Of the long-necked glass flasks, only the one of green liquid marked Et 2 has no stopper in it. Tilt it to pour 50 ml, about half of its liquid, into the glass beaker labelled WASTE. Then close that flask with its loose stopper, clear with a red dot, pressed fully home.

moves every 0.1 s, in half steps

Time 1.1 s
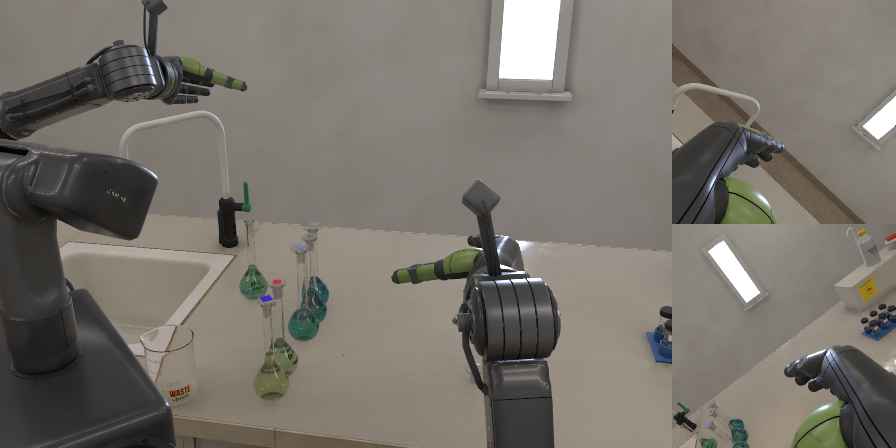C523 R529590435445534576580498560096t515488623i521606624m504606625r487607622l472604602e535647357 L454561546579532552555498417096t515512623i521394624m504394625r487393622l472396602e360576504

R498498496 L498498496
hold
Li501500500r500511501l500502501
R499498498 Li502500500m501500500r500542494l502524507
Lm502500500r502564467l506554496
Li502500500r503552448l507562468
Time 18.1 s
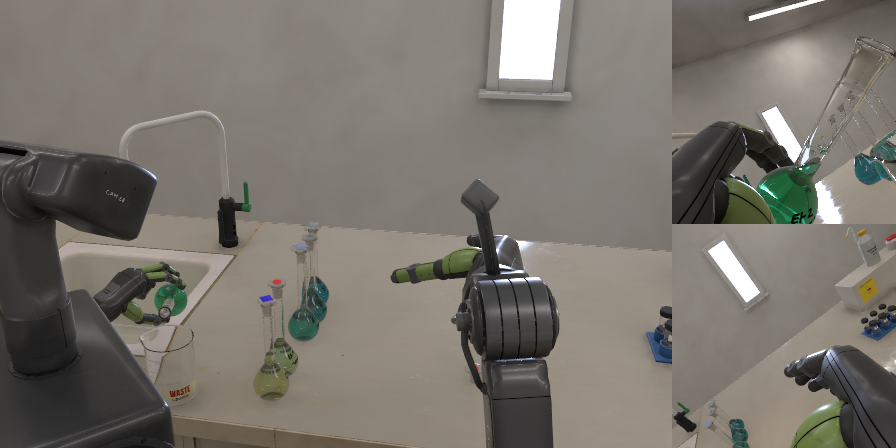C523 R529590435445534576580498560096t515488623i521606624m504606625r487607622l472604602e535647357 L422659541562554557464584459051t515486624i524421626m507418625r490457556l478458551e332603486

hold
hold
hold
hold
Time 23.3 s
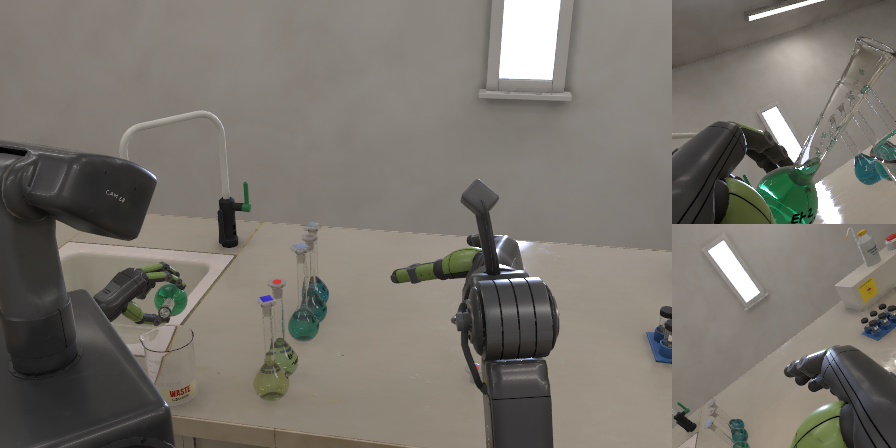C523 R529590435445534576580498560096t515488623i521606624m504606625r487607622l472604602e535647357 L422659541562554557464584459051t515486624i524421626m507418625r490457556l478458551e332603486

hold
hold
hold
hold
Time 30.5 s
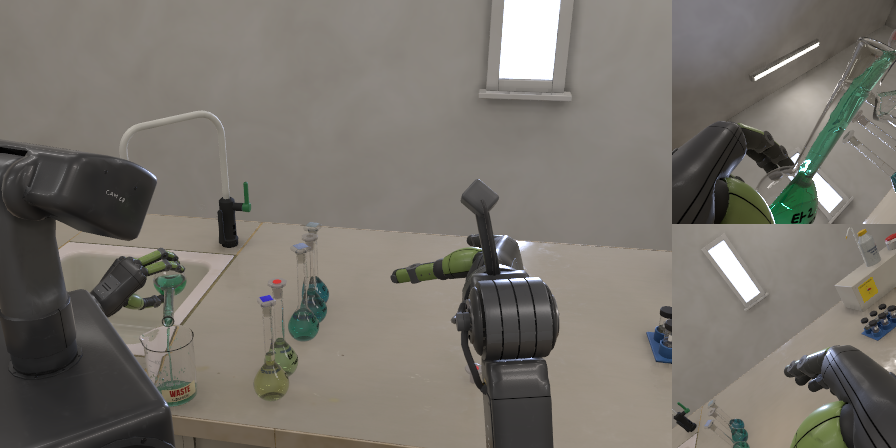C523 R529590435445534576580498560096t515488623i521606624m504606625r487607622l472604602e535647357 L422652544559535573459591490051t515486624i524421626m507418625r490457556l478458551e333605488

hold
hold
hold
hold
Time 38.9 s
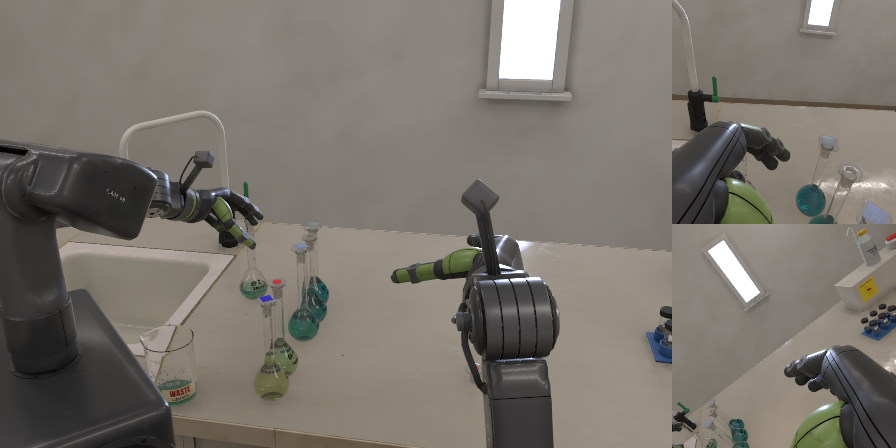C523 R529590435445534576580498560096t515488623i521606624m504606625r487607622l472604602e535647357 L462630555569572508498512401077t515499624i524407626m507407626r490460566l479461560e352611512

L589458455512530516500
L589462460510532517500
L583462465510532517500
L573458467512532516500
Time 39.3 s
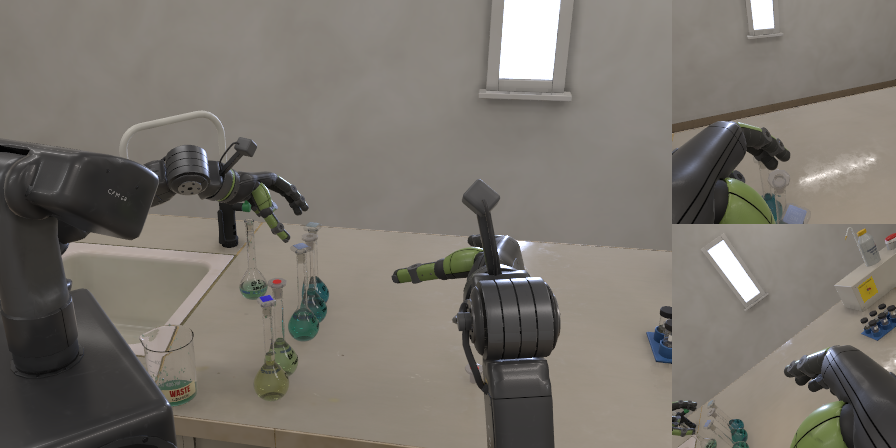C523 R530590435445534576580498559096t515488623i521606624m504606625r487607622l472604602e535647357 L480622547559580498473518405077t515499624i524407626m507407626r490460566l479461560e373621525

L562454473512532516500
L551450476511530515500
L541448478511528515500
L527450483509524514500e560480509
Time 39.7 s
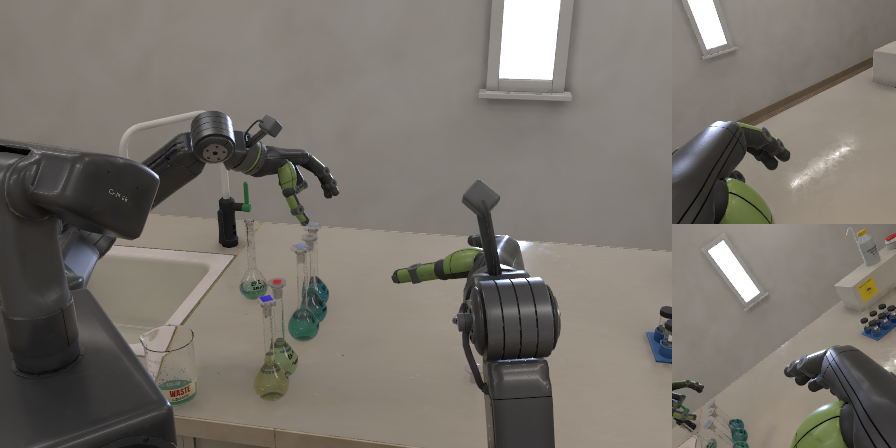C523 R530590435445534576580498559096t515488623i521606624m504606625r487607622l472604602e535647357 L491612542548587493450521416077t515499624i524407626m507407626r490460566l479461560e391621530

L515452486507520510500e543476506
L508458489505514506500
L504470494504510505500
L500480496504506503500
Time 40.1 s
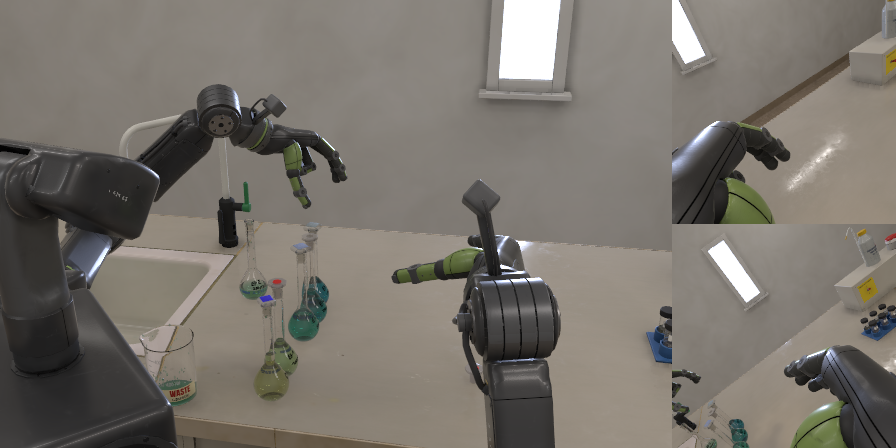C523 R530590435445534576580498560096t515488623i521606624m504606625r487607622l472604602e535647357 L492605540543590492441521422077t515499624i524407626m507407626r490460566l479461560e399617530

hold
hold
hold
hold
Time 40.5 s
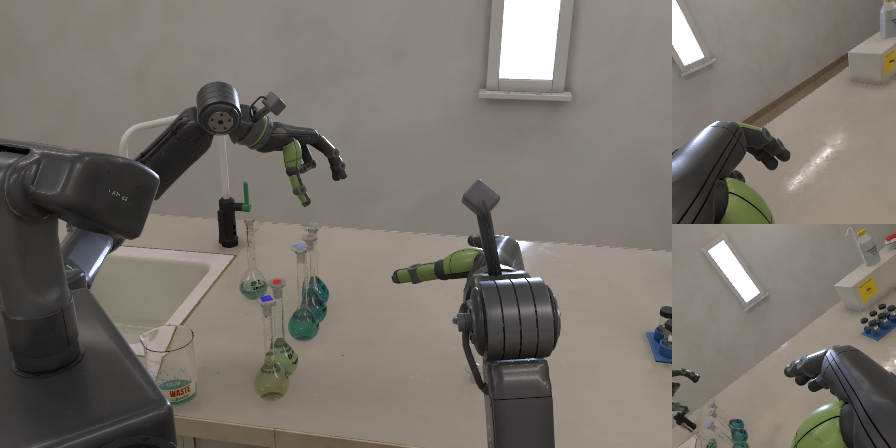C523 R530590435445534576580498560096t515488623i521606624m504606625r487607622l472604602e535647357 L492604540543590492441521422077t515499624i524407626m507407626r490460566l479461560e399617530

hold
hold
hold
hold
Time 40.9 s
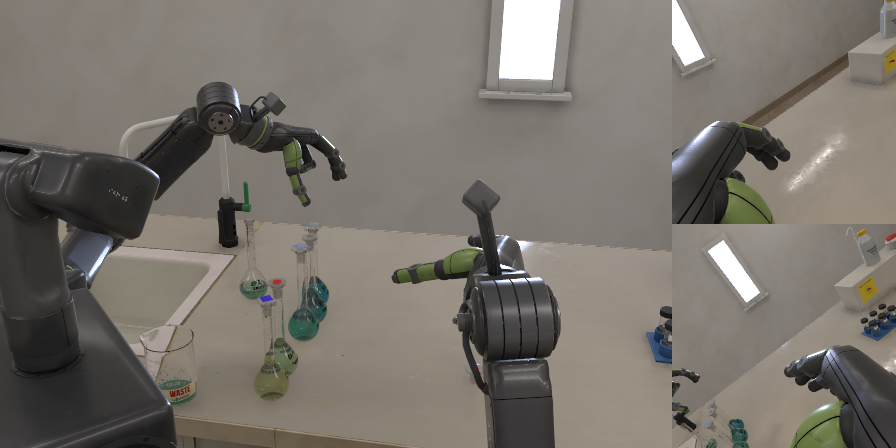C523 R530590435445534576580498560096t515488623i521606624m504606625r487607622l472604602e535647357 L492604540543590492441521422077t515499624i524407626m507407626r490460566l479461560e399617530

L508504494499504503500
L524516486497510504500e515496499
L542530476494516507500e524496500
L554540465494520510500e535496499
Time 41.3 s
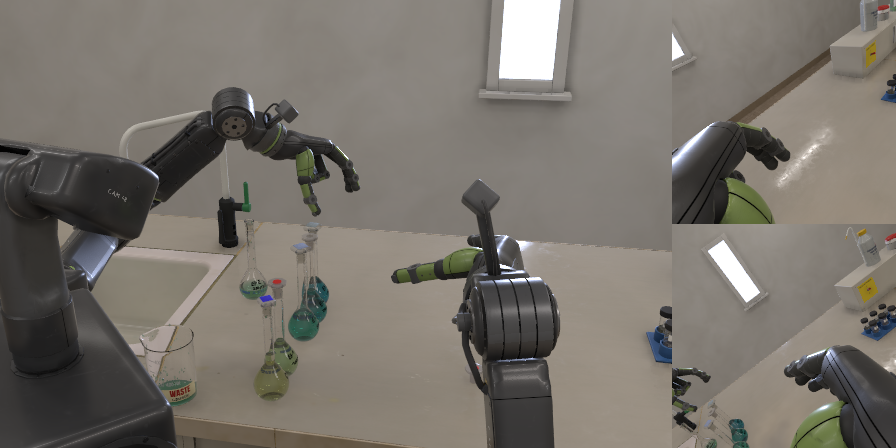C523 R529590435445534576580498560096t515488623i521606624m504606625r487607622l472604602e535647357 L497608538539591487435517426077t515499624i524407626m507407626r490460566l479461560e402616530

L568552457494526512500e547498497
Re500502500 L577562448493530514500e556494496
L582572439493534517500e565492491
L584576434493534514500e567490488
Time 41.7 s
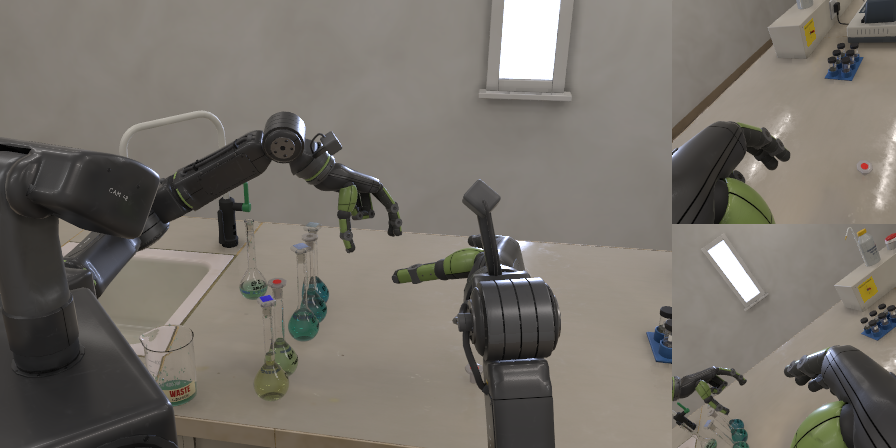C523 R530590435445534576580498560096t515488623i521606624m504606625r487607622l472604602e535647357 L513622527524594474419505442077t515499624i524407626m507407626r490460566l479461560e414615529

L585584431493532514500e574488483
L579588434496530515500e574486478
L574588436500528513500e576482473
L568584443502526510500e576482468
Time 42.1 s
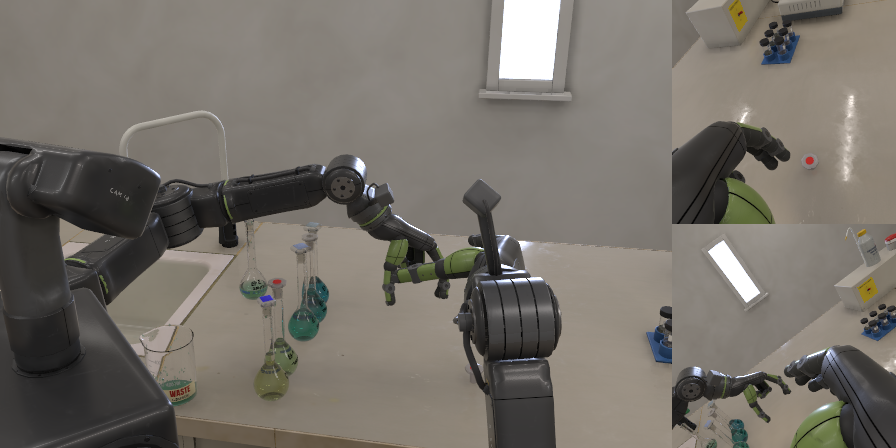C523 R530590435445534576580498559096t515488623i521606624m504606625r487607622l472604602e535646357 L532644511504595468407492465077t515499624i524407626m507407626r490460566l479461560e430611525

L561582456506522508500e576482464
L556572469512518506500e570478460
L551562482515514504500e563476457
L548550493518512500500e561480456
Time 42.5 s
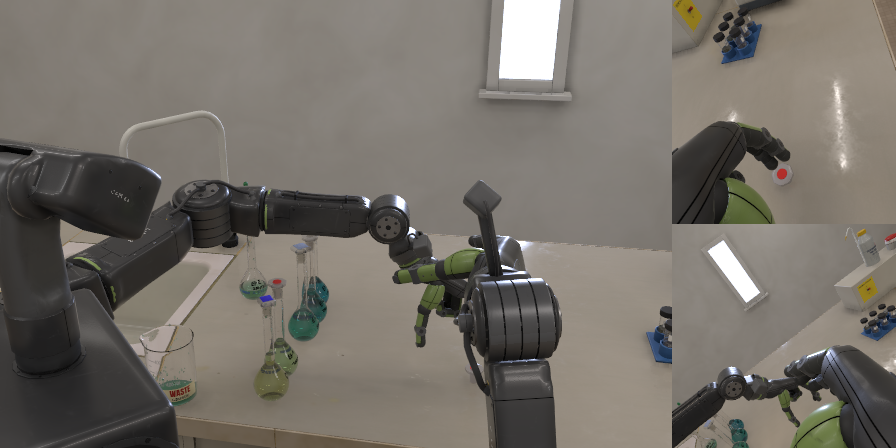C523 R530590435445534576580498559096t515488623i521606624m504606625r487607622l472604602e535646357 L545660505495597476403490477077t515499624i524407626m507407626r490460566l479461560e445607516

L543536502521510497500e551484458
L538524511522508494500e544486461
L532514516520506495500e536486463
L527504516520506495500e533488467
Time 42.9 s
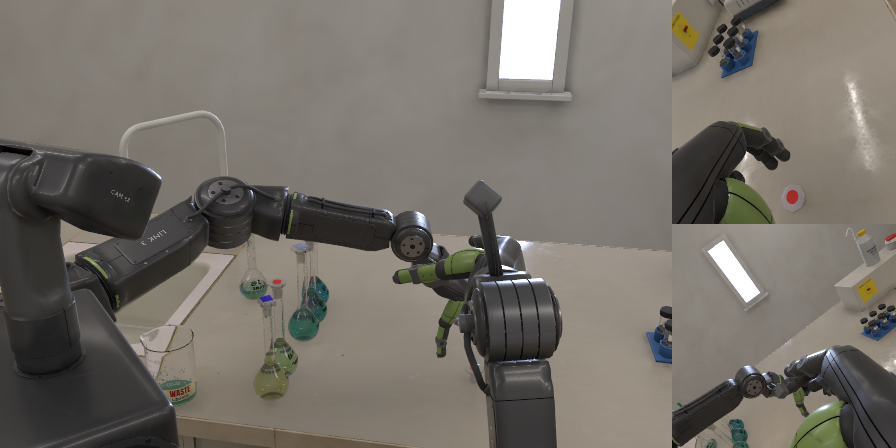C523 R530590435445534576580498560096t515488623i521606624m504606625r487607622l472604602e535646357 L553665508497599489402495482077t515499624i524407626m507407626r490460566l479461560e455603508

L522498514517506494500e526490472
L516496510513504494500e519494480
L510494506509502496500e514500487
Le507500492
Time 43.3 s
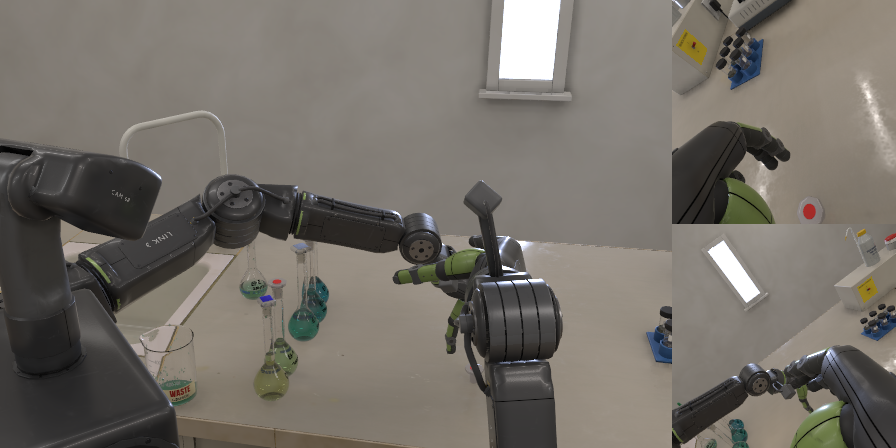C523 R530590435445534576580498560096t515488623i521606624m504606625r487607622l472604602e535646357 L557665510500600500401500485077t515499624i524407626m507407626r490460566l479461560e459601503

L498498501
hold
hold
hold
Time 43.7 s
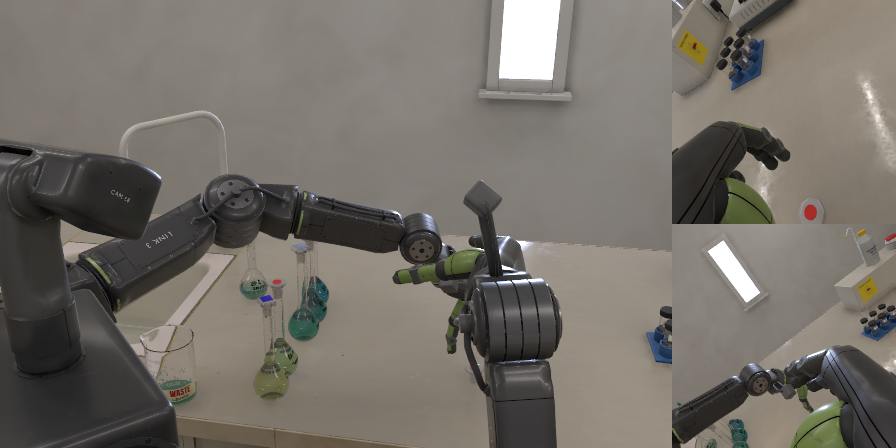C523 R530590435445534576580498560096t515488623i521606624m504606625r487607622l472604602e535646357 L557665511500600500401500485077t515499624i524407626m507407626r490460566l479461560e459601503

hold
L494498501
hold
hold
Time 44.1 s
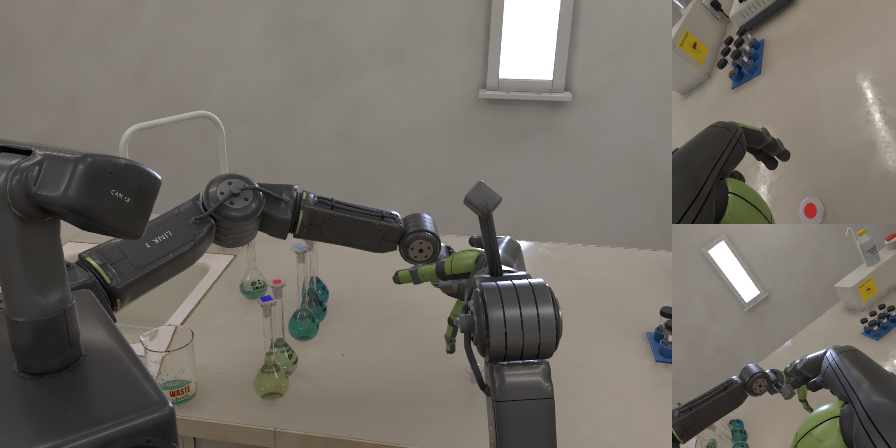C523 R530590435445534576580498560096t515488623i521606624m504606625r487607622l472604602e535646357 L557665511500600500401500485077t515499624i524407626m507407626r490460566l479461560e459601503

hold
L495514503t500493500i500506500m500507500
L495530504t500488500i500511500m500512500e503532507
L495542504i500511500m500512500e505538506
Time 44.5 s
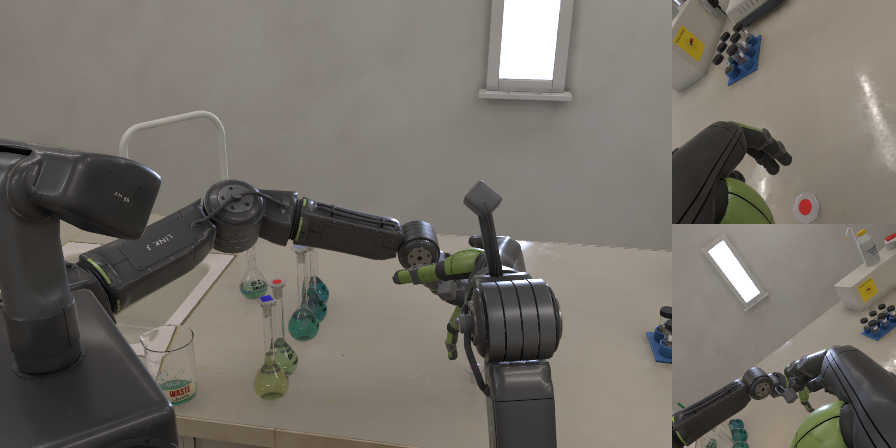C523 R530590435445534576580498560096t515488623i521606624m504606625r487607622l472604602e535646357 L557669511500600500401500485066t515494625i524413626m507413626r490460566l479461560e459603504

L495544503t500489500i500511500m500511500e505530502
L494536501t500497500i500505500m500506500e504522500
L496522500t500497500i500505500m500504500e506520499
L497508499t500497500
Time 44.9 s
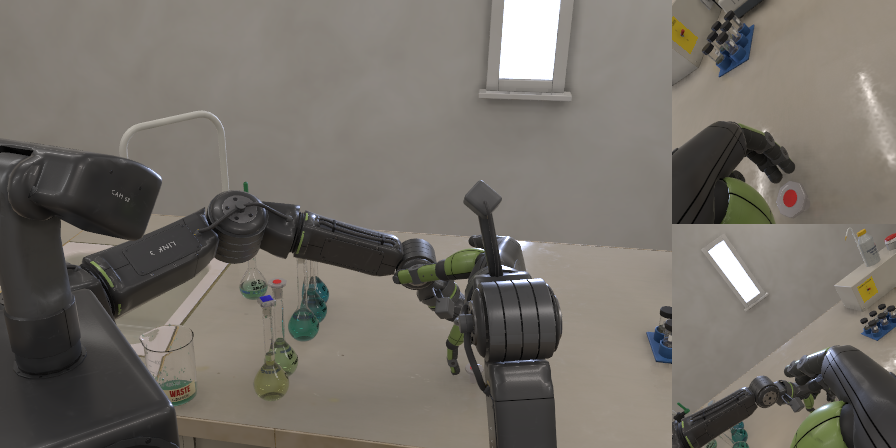C523 R530590435445534576580498560096t515488623i521606624m504606625r487607622l472604602e535646357 L556677512500600500401500485047t515485625i524423626m507424626r490460566l479461560e459608505

hold
L497498499t500496499i499503499m500503499
Lt500499500i500501500m500501500
hold
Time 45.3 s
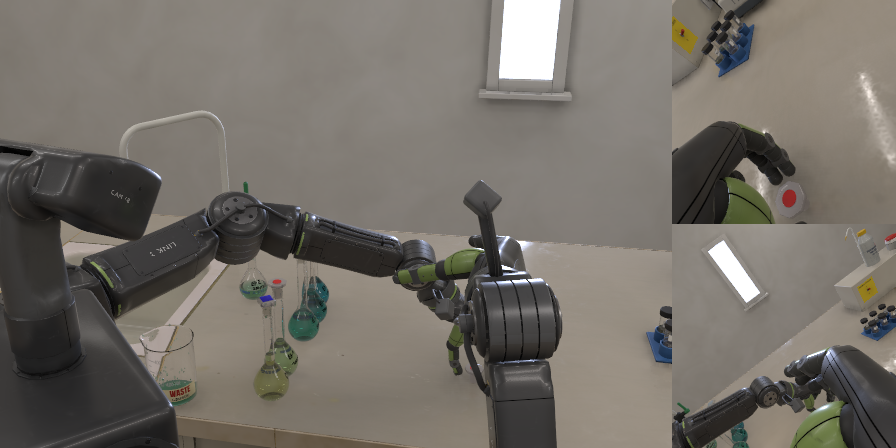C523 R530590435445534576580498560096t515488623i521606624m504606625r487607622l472604602e535646357 L557677512500600500401500485041t515481624i524426625m507426625r490460566l479461560e459608505

Li500499500
Lt500495500i500506500m500505500
Lt500490500m500506500
Lt500495500m500506500
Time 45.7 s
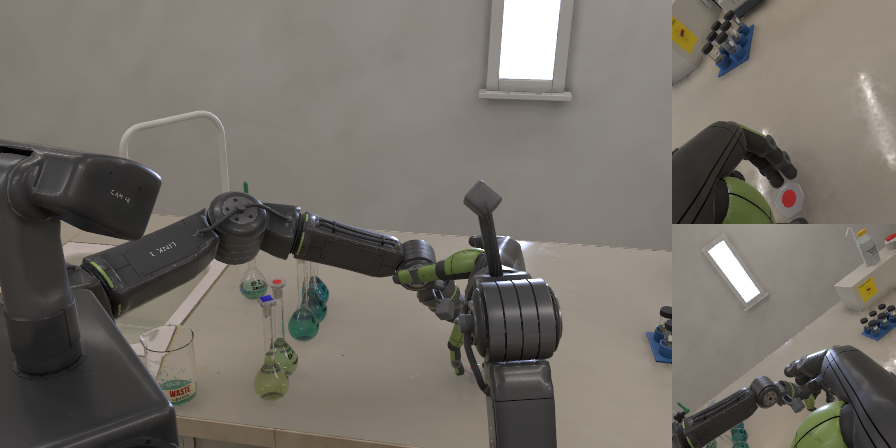C523 R530590435445534576580498560096t515488623i521606624m504606625r487607622l472604602e535646357 L557677512500600500401500485031t515476625i524430626m507430626r490460566l479461560e459608504

Lt500495500i500505500m500506500
Lt500499500i500502500m500501500
Lt500494499i499503499m500503499r500500499l500500499
Lt501491498i499503499m499503498r500500497l500500497
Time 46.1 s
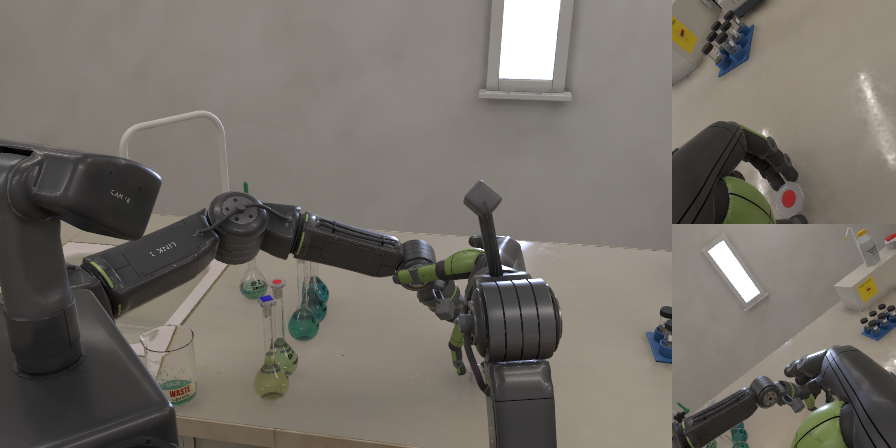C523 R530590435445534576580498560096t515488623i521606624m504606625r487607622l472604602e535646357 L557677512500600500401500485027t515475625i524433625m507432625r490460565l479461559e459608504

Ll501500497
Lt500494499m500503499r500500497
Li500504499r500500497l500500497
hold
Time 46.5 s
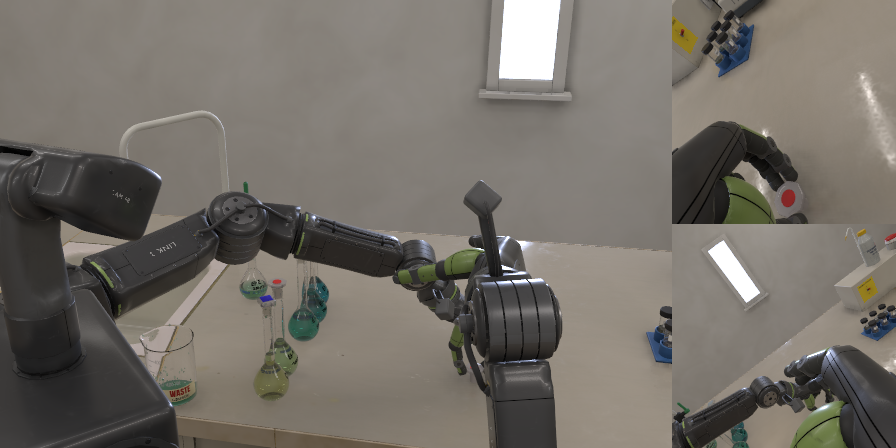C523 R530590435445534576580498560096t515488623i521606624m504606625r487607622l472604602e535646357 L557677512500600500401500485026t515474624i524433625m506433625r491460562l479461556e459608504

Lr499500497
Lr499499498l500499499
hold
hold
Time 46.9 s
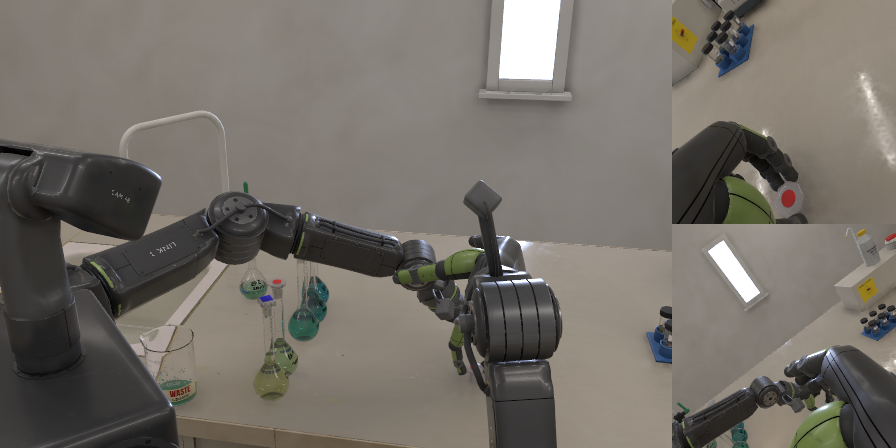C523 R530590435445534576580498560096t515488623i521606624m504606625r487607622l472604602e535646357 L557677512500600500401500485026t515474624i524433625m507433625r490459559l479460554e459608504

L493484503500498500500
L487466510
L476450525
L465440534500498500500
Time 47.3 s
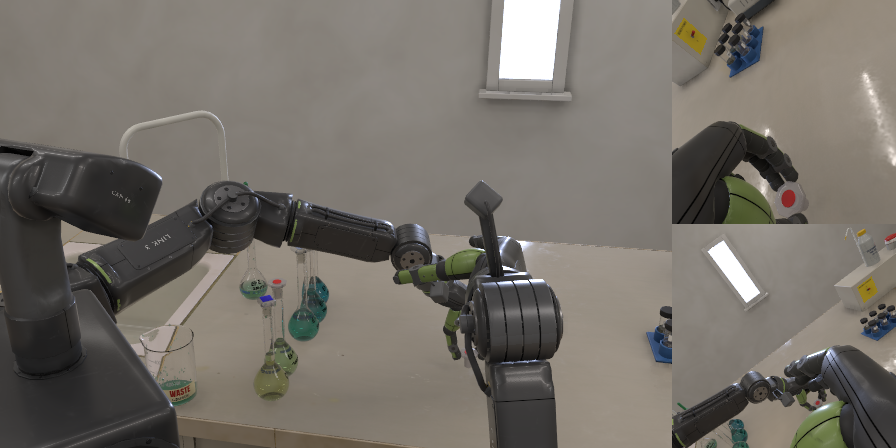C523 R530590435444534576580498560096t515488623i521606624m504606625r487607622l472604602e535646357 L554671514500600500401500484026t515474624i524433625m507433625r490459559l479460554e456605507

L455432546500496500500
L448428554500496500500
L443428556500496500500e449464529
L440432555e449466524
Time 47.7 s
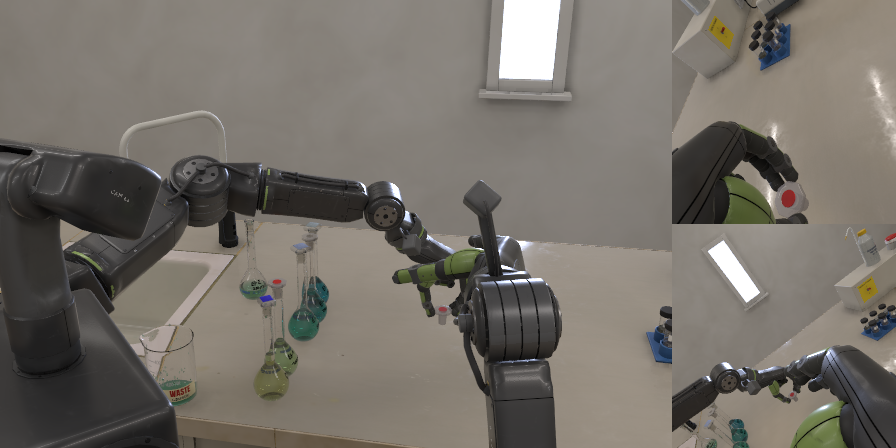C523 R530590435444534576580498560096t515488623i521606624m504606625r487607622l472604602e535646357 L542655527500600500402500481026t515474624i524433625m507433625r490459559l479460554e445596514

L440434555499496503500
L440438555499494503500
L437438554500496500500
L434440556500496500500
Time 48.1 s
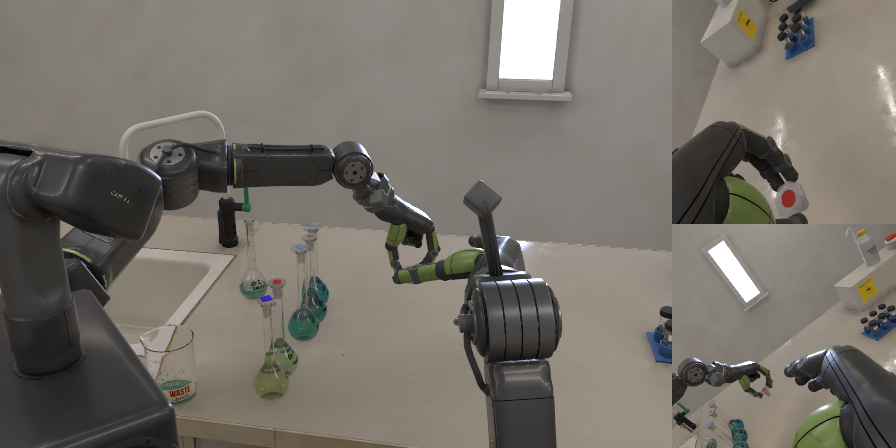C523 R530590435445534576580498560096t515488623i521606624m504606625r487607622l472604602e535647357 L529641539500600500403500477026t515474624i524433625m507433625r490459559l479460554e433591519

L431444555500496500500e450484515
L431448555500496500500e451484512
L428450554500496500500e452490512
L425452556500494500500
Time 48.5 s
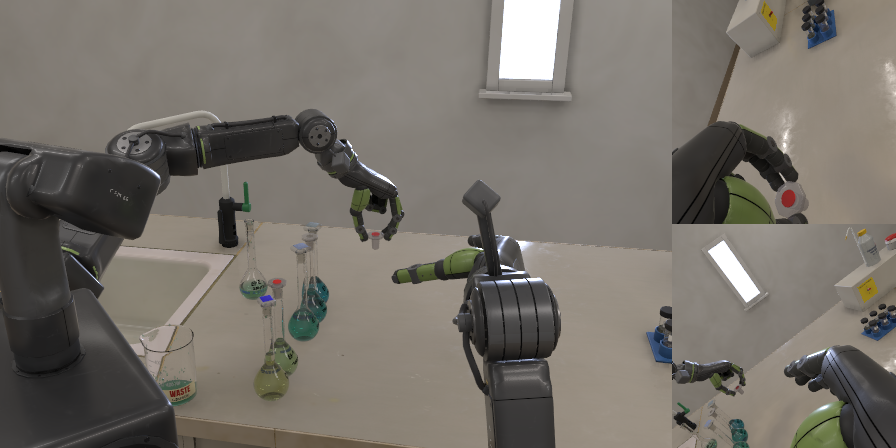C523 R530590435445534576580498560096t515488623i521606624m504606625r487607622l472604602e535647357 L514630552500600500403500474026t515474624i524433625m507433625r490459559l479460554e420588522

L423458557501494502500
L423460557501496502500
L422466555500496500500
L419472554500496500500e458500505
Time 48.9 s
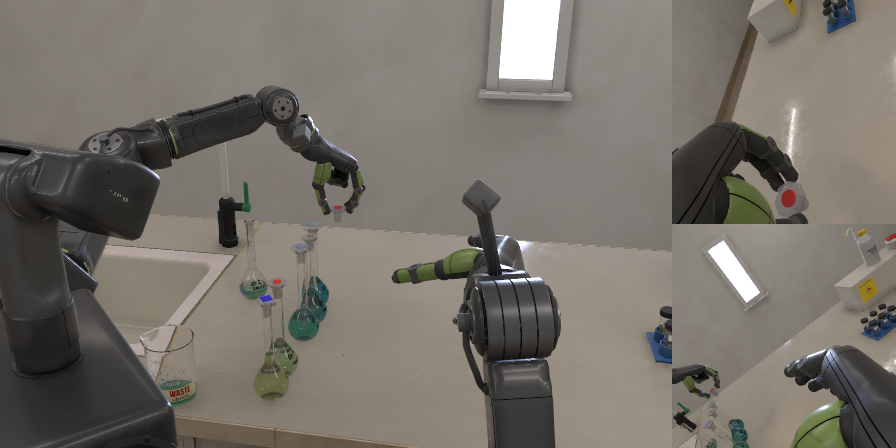C523 R530590435445534576580498560096t515488623i521606624m504606625r487607622l472604602e535646357 L497623565500600500404500471026t515474624i524433625m507433625r490459559l479460554e409589524

L417478553500496500500
L415482554500494500500
L413490555
L412498553501496502500
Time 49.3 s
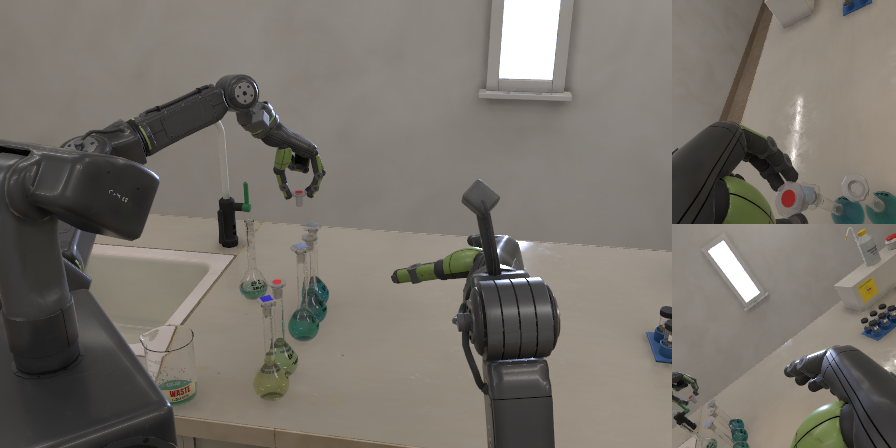C523 R529590435445534576580498560096t515488623i521606624m504606625r487607622l472604602e535647357 L481620575500600500405500468026t515474624i524433625m507433625r490459559l479460554e400591525

L413506550501496502500e466512503
L417512548500496500500e468512502
L425518542500496500500
L435524535
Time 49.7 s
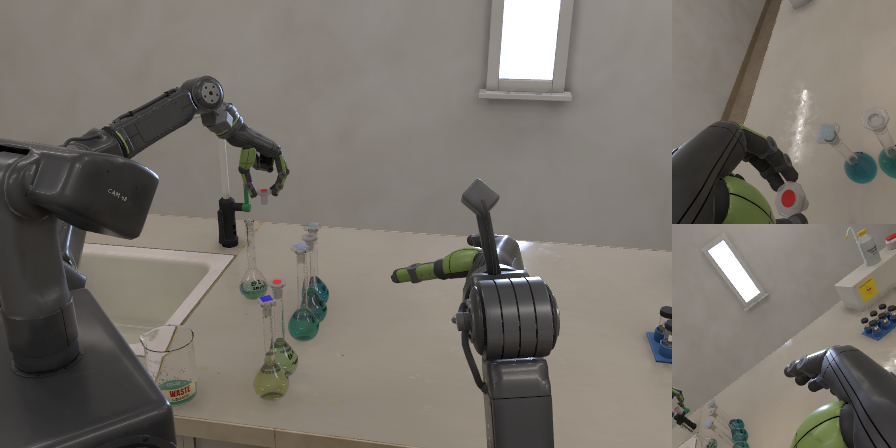C523 R529590435445534576580498560096t515488623i521606624m504606625r487607622l472604602e535646357 L463623587500600500406500465026t515474624i524433625m507433625r490459559l479460554e392594526

L448526527501498502500
L462522518
L477518511
L486514504
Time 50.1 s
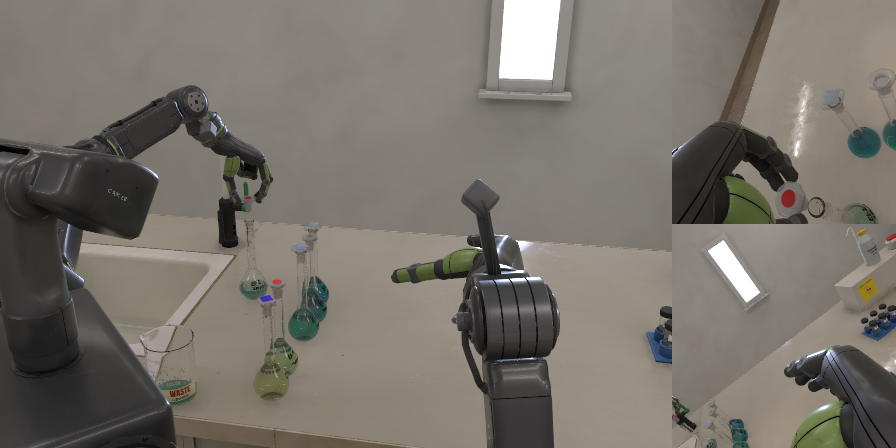C523 R529590435445534576580498560096t515488623i521606624m504606625r487607622l472604602e535647357 L454629592500600500407500464026t515474624i524433625m507433625r490459559l479460554e388598527

L493508499
hold
hold
hold
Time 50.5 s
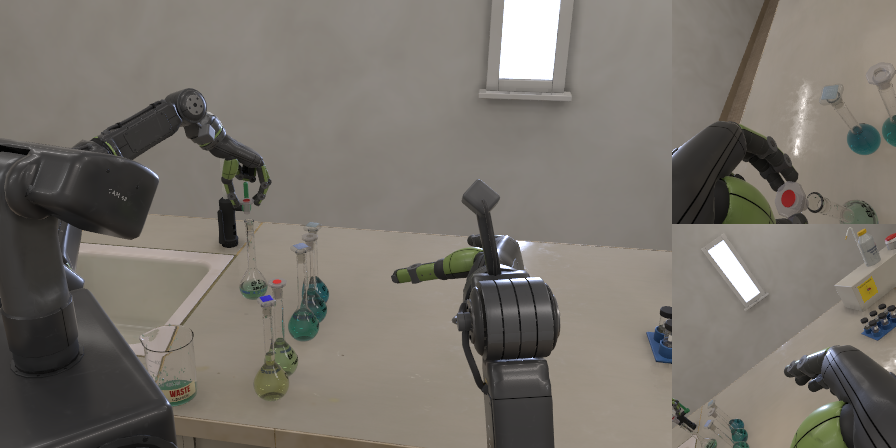C523 R529590435445534576580498560096t515488623i521606624m504606625r487607622l472604602e535647357 L453631592500600500407500464026t515474624i524433625m507433625r490459559l479460554e388599527

hold
hold
L502494495
L504494494
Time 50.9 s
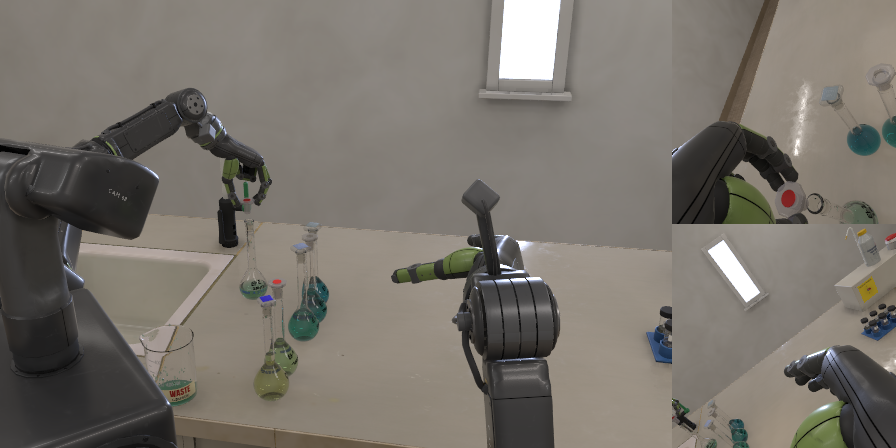C523 R529590435445534576580498560096t515488623i521606624m504606625r487607622l472604602e535647357 L453630592499600500407500464026t515474624i524433625m507433625r490459559l479460554e388599527

hold
hold
hold
L499500494497498499500
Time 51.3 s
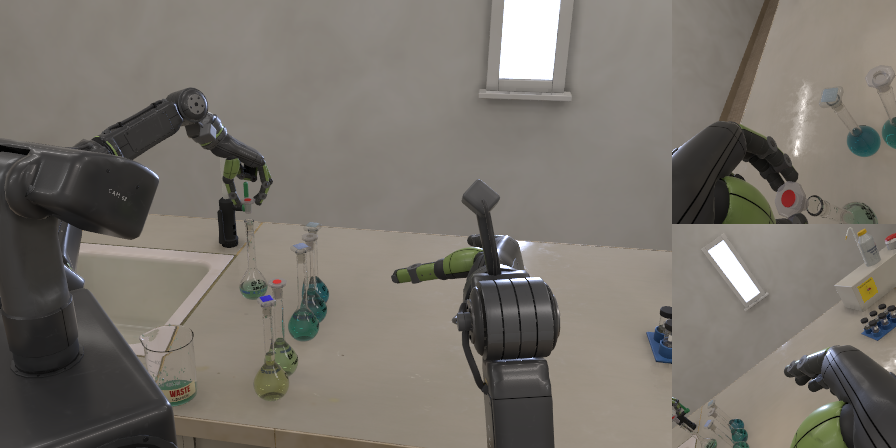C523 R529590435445534576580498560096t515488623i521606624m504606625r487607622l472604602e535647357 L453630592499600500407500464026t515474624i524433625m507433625r490459559l479460554e388599527

L500504491496498497500
L501506493496500497500
L501510493
L500512496499500498500
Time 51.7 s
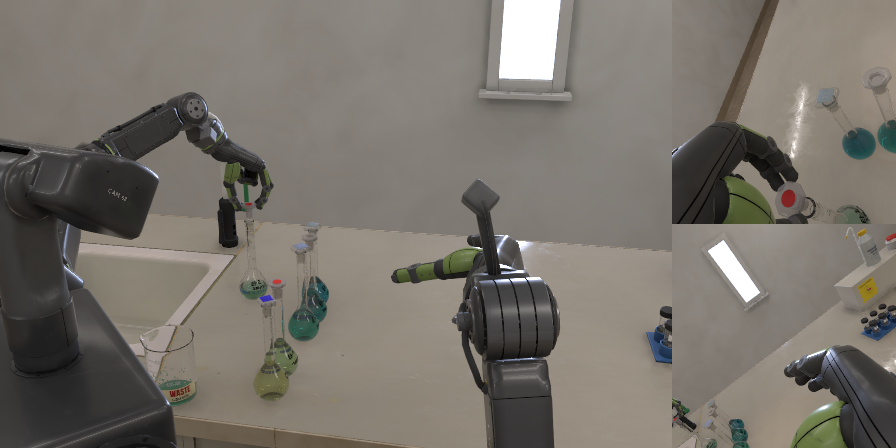C523 R529590435445534576580498560096t515488623i521606624m504606625r487607622l472604602e535647357 L454632591501600498407500464026t515474624i524433625m507433625r490459559l479460554e387600527

L498512496
L498512496
L498512496
L498510496
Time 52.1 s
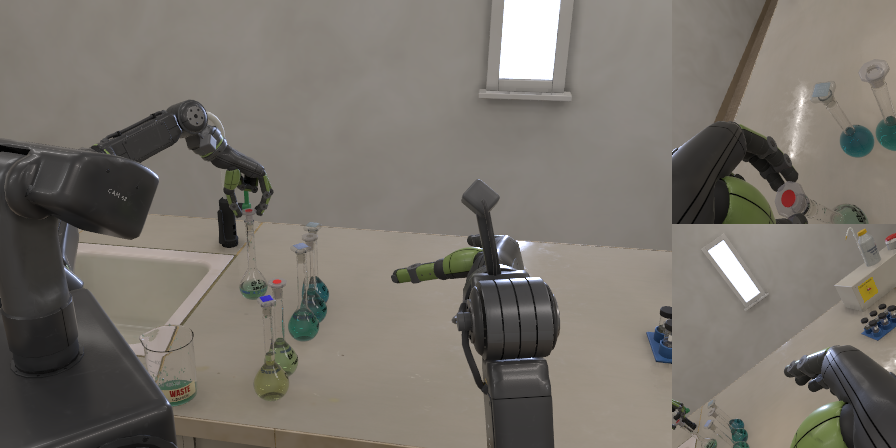C523 R529590435445534576580498560096t515488623i521606624m504606625r487607622l472604602e535647357 L454636591502600497407501464026t515474624i524433625m507433625r490459559l479460554e386601527

L500510496
L501512497
L499510498
L498504496
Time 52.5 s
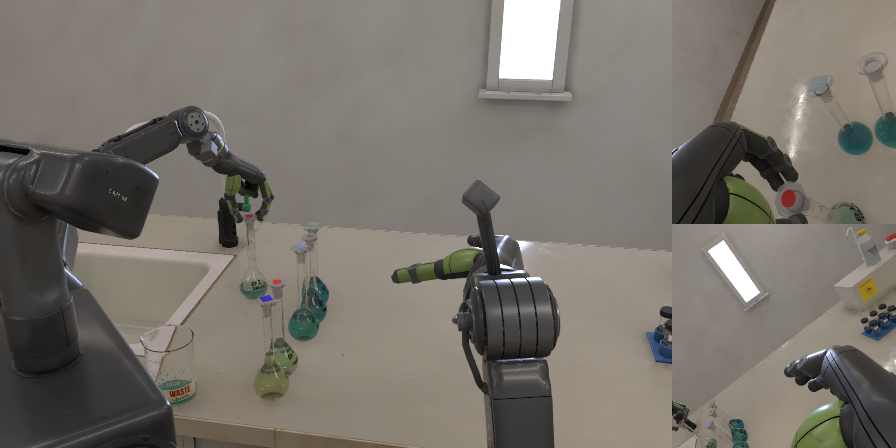C523 R529590435445534576580498560096t515488623i521606624m504606625r487607622l472604602e535647357 L454639591502600497407500464026t515474624i524433625m507433625r490459559l479460554e385603527

hold
Lt500493498i499502500m500502500r500499499l500499499
hold
Lt500495499i500502500
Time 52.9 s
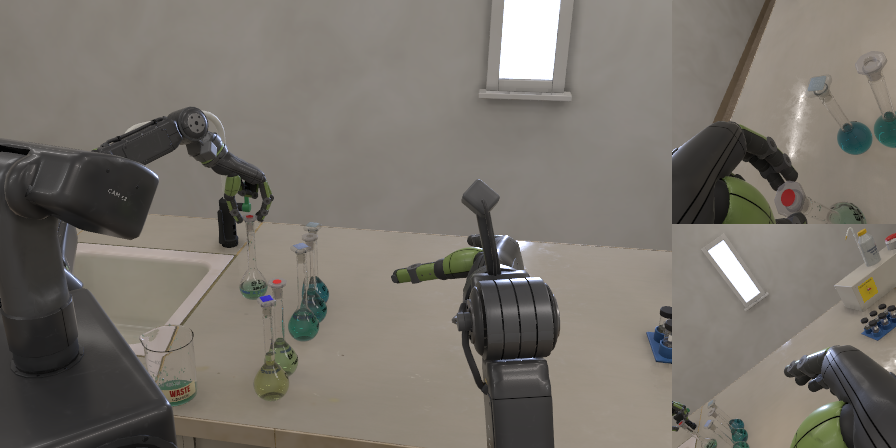C523 R529590435445534576580498560096t515488623i521606624m504606625r487607622l472604602e535647357 L454639591502600497407501464026t515473624i523432626m507432626r490458559l478459553e385603527

Lt500499500i500501499m500501499l500501501
Lt500502500i500500499m500500499r500501501
Lt500504500i500497499m500497499
Lt500504500i500496500m500496500
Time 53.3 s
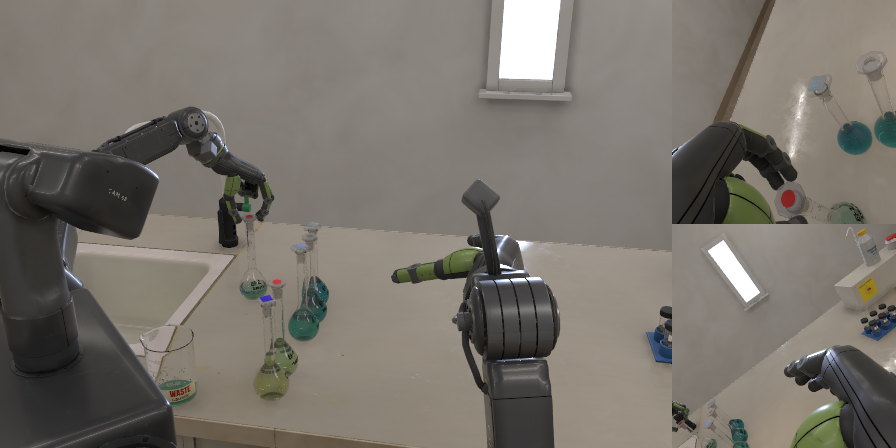C523 R529590435445534576580498560096t515488623i521606624m504606625r487607622l472604602e535647357 L454639591502600497407501464029t515476624i524432625m507431625r490459559l478460554e385603527

hold
L499494498r500500502l501500501
L498484496r500500504l501501502
L498474496501500502500r500501504l501501503
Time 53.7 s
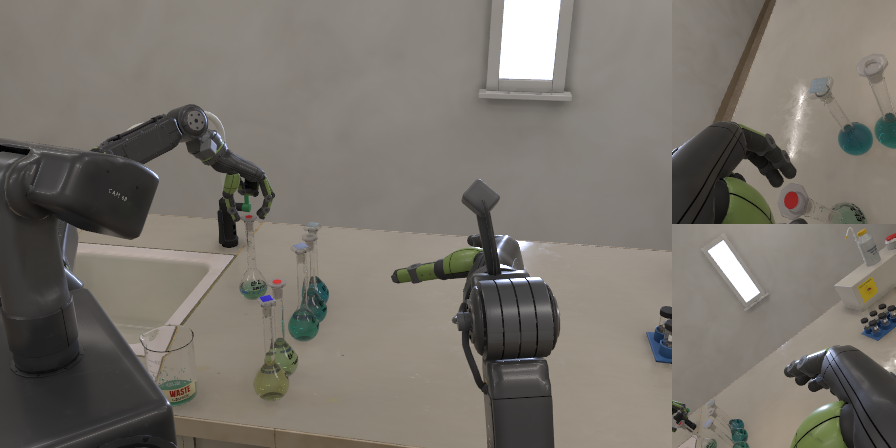C523 R529590435445534576580498560096t515488623i521606624m504606625r487607622l472604602e535647357 L454637591501600497407500464035t515479624i524429625m507428625r490459562l479461556e385602527

L498472496504500503500r500501504
L497480495505500502500r500500502l500500502e499488498
L498488496r500500502l500500502e499490498
L498494496
